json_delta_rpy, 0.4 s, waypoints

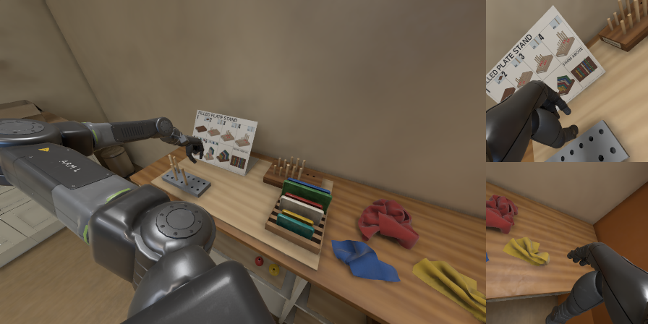R 501 -189 313, 0 0 -100, 100 0 0, 96, tips 15 -12 123, 21 106 124, 4 106 125, -13 107 122, -28 104 102. L 163 703 191, 5 2 -100, -91 -41 -5, 10, tips 15 -29 124, 15 -65 126, 7 -43 74, -10 -40 66, -21 -39 59. Base. Head 60 36. Camera 43 78 612, 40 70 -59, 86 -51 -2

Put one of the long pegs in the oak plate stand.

{"right": {"position": {"x": 0.1, "y": 0.0, "z": -0.1}, "rotation": {"roll": 0.0, "pitch": 0.1, "yaw": 0.0}}, "left": {"position": {"x": -75.4, "y": 32.4, "z": -16.1}, "rotation": {"roll": 0.2, "pitch": 0.1, "yaw": 0.1}, "grip": 0.11, "thumb": {"thumb_x": -0.1, "thumb_y": 0.6, "thumb_z": 0.4}, "index": {"index_x": -0.4, "index_y": -0.3, "index_z": 0.0}, "middle": {"middle_x": -0.1, "middle_y": -0.5, "middle_z": -0.7}, "ring": {"ring_x": -0.1, "ring_y": 0.0, "ring_z": -0.7}, "little": {"little_x": 0.3, "little_y": 0.0, "little_z": 0.0}}, "base": {"forward": 0.0, "left": -0.1, "turn_left": 0.0}}
